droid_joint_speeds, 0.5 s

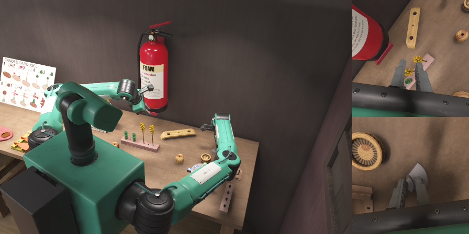R joints 77 10 -82 41 -103 84 -93, 788 -129 26, 0 -1 -100, 83 56 0, 19. L joints 84 50 -71 123 -117 89 19, 591 194 269, 57 -7 -82, -64 -65 -40, 19. Torso joints 658. Base. Camera -334 -578 1085, 68 44 -58, 56 -83 3

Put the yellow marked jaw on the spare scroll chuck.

[0.00, -0.01, 0.00, -0.01, 0.00, 0.00, 0.00, 1.00, 0.00, 0.00, 0.00, 0.00, 0.00, 0.00, 0.00, 0.83, 0.000, 0.000, 0.000, 0.000]
